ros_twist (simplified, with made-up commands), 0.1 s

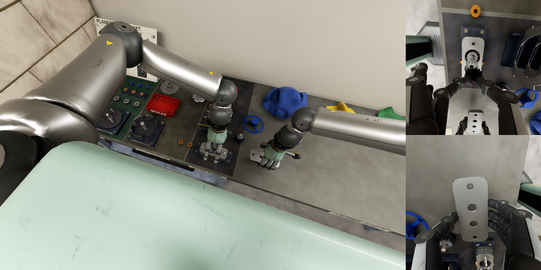R 446 -175 935, 1 0 -100, -100 -1 -1, 53, tips 0 -37 145, 23 34 147, 0 34 147, -23 34 147. L 423 61 982, 1 -1 -100, 100 0 1, 8, tips 0 14 144, 23 -88 140, 0 -11 146, -23 -86 141. Base. Head 19 62. Camera 117 19 1637, 44 15 -88, 33 -95 0

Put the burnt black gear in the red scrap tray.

right_twist: {linear: {x: 0.000, y: 0.000, z: 0.000}, angular: {x: 0.00, y: 0.00, z: 0.00}}
right_gripper: {position: 0.038}
right_thumb: {thumb_x: 0.000, thumb_y: 0.000, thumb_z: 0.000}
right_index: {index_x: 0.000, index_y: 0.000, index_z: 0.000}
right_middle: {middle_x: 0.000, middle_y: 0.000, middle_z: 0.000}
right_ring: {ring_x: 0.000, ring_y: 0.000, ring_z: 0.000}
left_twist: {linear: {x: 0.061, y: 0.193, z: 0.015}, angular: {x: 0.00, y: -0.01, z: -0.38}}
left_gripper: {position: 0.000}
left_thumb: {thumb_x: 0.000, thumb_y: 0.000, thumb_z: 0.000}
left_index: {index_x: 0.000, index_y: 0.000, index_z: 0.000}
left_middle: {middle_x: 0.000, middle_y: 0.000, middle_z: 0.000}
left_ring: {ring_x: 0.000, ring_y: 0.000, ring_z: 0.000}
cmd_vel: {linear: {x: 0.000, y: 0.000}, angular: {z: 0.00}}
head: {pan: 0.00, tilt: 0.00}
